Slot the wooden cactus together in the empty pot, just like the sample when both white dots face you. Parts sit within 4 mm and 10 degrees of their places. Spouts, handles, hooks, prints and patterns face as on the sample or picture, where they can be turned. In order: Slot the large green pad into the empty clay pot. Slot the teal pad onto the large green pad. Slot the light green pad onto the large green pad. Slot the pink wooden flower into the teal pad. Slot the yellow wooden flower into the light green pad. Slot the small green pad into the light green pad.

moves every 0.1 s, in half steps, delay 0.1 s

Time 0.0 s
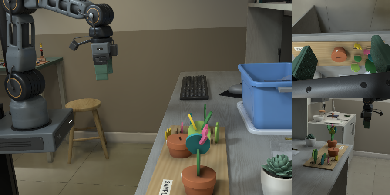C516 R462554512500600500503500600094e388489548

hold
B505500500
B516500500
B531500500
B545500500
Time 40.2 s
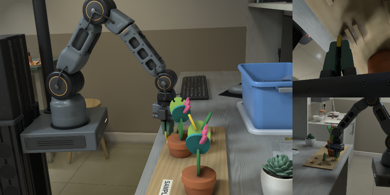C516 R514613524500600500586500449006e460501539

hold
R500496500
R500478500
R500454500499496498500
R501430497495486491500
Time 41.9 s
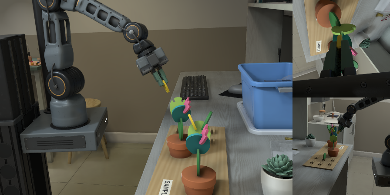C516 R512564509544586473589461524005e419488551

hold
hold
hold
R506508499
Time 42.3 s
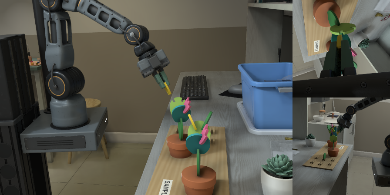C516 R513565509545585474589461524005e419488551

R509516495
R510518494
R509516495
R509514495
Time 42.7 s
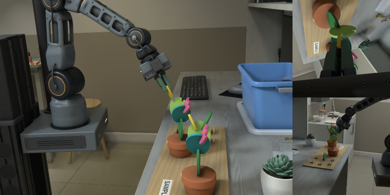C516 R515569508545586474589461524005e423488549

R507514496
R505514497
R505512497
hold
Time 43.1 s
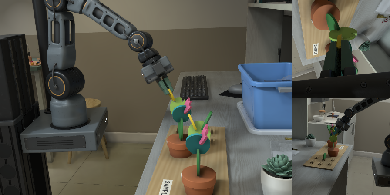C516 R516571507545585474589461524005e425489548

R501504497498502501500
hold
hold
hold
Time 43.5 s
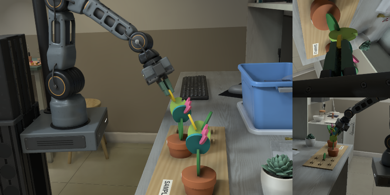C516 R516571507545585473589461524005e425489548

R503506498501498502500
R507508496
R509510492497502502500
R511508491494506501500
R510508489491508501500
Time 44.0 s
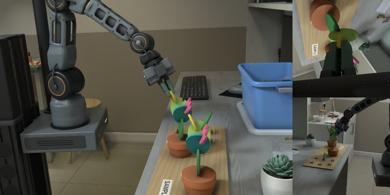C516 R518572506544585471589462524005e428489548

R508508490491508501500
R507506491493506500500
R506504494496504500500
hold
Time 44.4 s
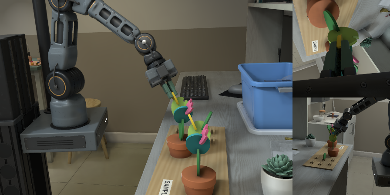C516 R519573505542584465590463522005e430489547

hold
hold
R496506505495500499500
R491506512489500497510
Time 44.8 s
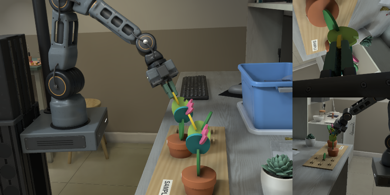C516 R519573505543583463590463522005e429489547

R491506512489500497507
R495504508493500497512
hold
hold
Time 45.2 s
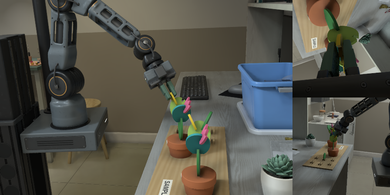C516 R518574507544580459590463524013e428489548

hold
hold
hold
R498496501500500500503
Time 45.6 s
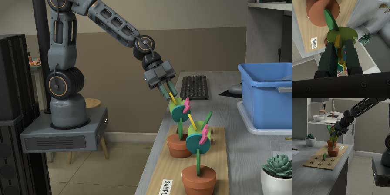C516 R518574507544580459590463524017e428489548

R490482511
R483466519500500500511
R491456528505504504500
R511460533511508507500
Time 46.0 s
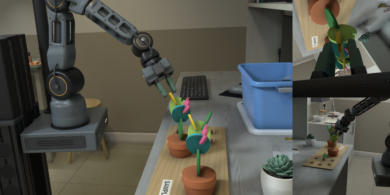C516 R515568510543581459590463523031e422488550

R542488535522512513500
R563522535531516517500
R569558529534518522500
R560578522535520523500
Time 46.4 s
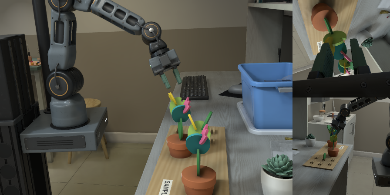C516 R525569517532590470595470509031e437491547

R550590517533520524500
R540594513530522524500
R530594512529522525500
R522590510525518522500
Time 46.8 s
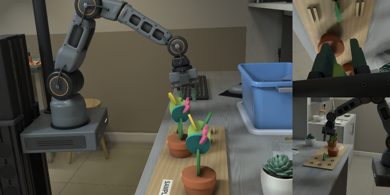C516 R536590521508599492599491486031e460501541

R513572506516512516500
R507550503509506507500
R501522502
hold
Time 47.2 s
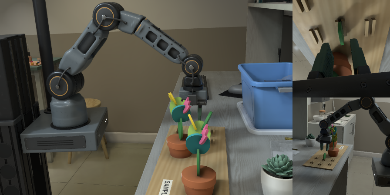C516 R538602522500600500598500480031e468507539

R500500500500500500500
hold
R500502500
R499514498
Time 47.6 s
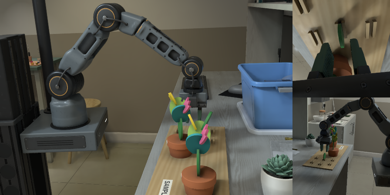C516 R538602522500600500598500480031e468507539

R499530498
R500540500
R500540500500500500488
R500534500
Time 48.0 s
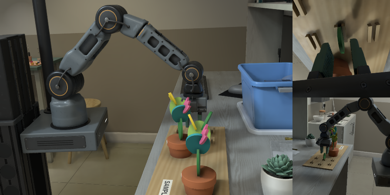C516 R538609522500600500598500480031e471510538

R500528500
R500516500
hold
R500500500
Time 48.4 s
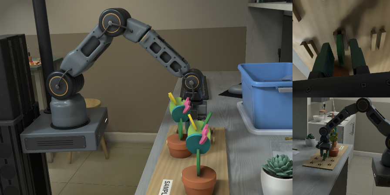C516 R537613522500600500598500480019e473512537

R500500500500500500480
hold
hold
hold
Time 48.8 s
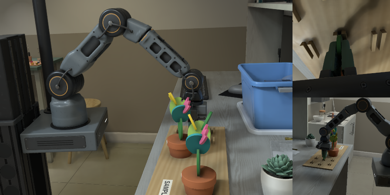C516 R537613522500600500598500480006e473512537

R500496500
R500478500
R500456500498500501500
R498434497493498509500
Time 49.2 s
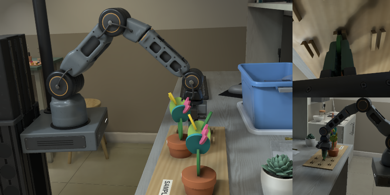C516 R537610522500600500598500480006e471510538

R496418493488496519500
R494408485481496527500
R491402482479494531500
R490400476477494532500
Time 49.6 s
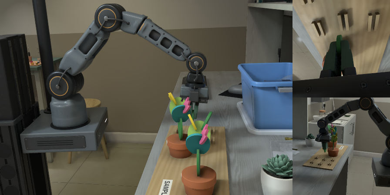C516 R536592519486599490598512482005e469507541

R488400472478494534500
R486406469480494533500
R486414469481494530500
R485440471487496522500
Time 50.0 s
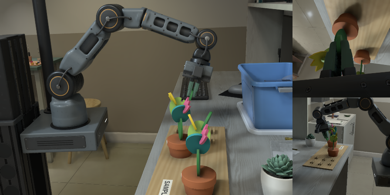C516 R533570513463589473593533483005e471509541

R487466478493498511500
R491486485
hold
hold
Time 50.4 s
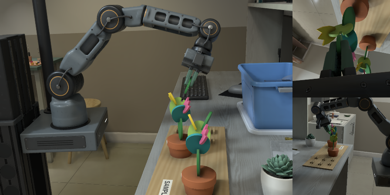C516 R531565510459586470591537482005e470509541

hold
hold
R496510498
R492518495
R489518493
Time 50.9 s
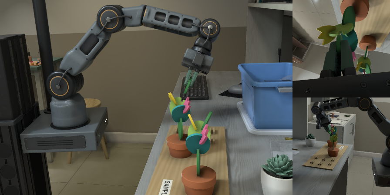C516 R531566509459586470591537483005e470509541

R491516493
R492514495
R494514494
R494512494
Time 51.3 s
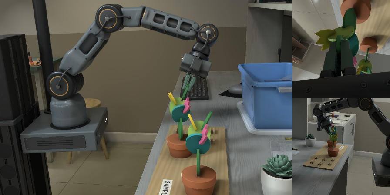C516 R529570508459586470591537482005e469508540

R495512496
hold
hold
R499502498
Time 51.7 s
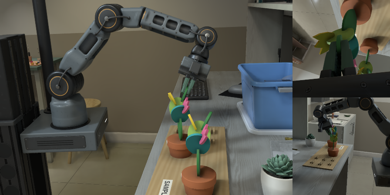C516 R528571507459586470591537482005e469508540

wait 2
R498500501494494494500
R497500502487490487500
R494502501491492489500
R495506496
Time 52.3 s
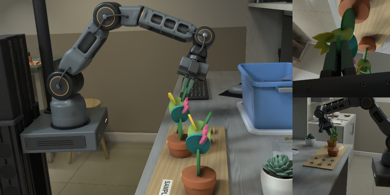C516 R528571508465586463594531485005e466505542

R497510490501500502500
R493508488500500504500
R492508486500500507500
R491512485498500508500
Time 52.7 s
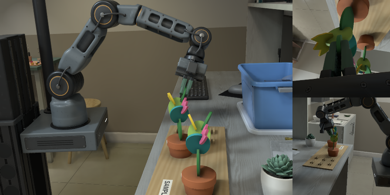C516 R527572506465586463594532485005e466505541

R493514488500500507500
R494516490500500504500
hold
R495516491501500502500
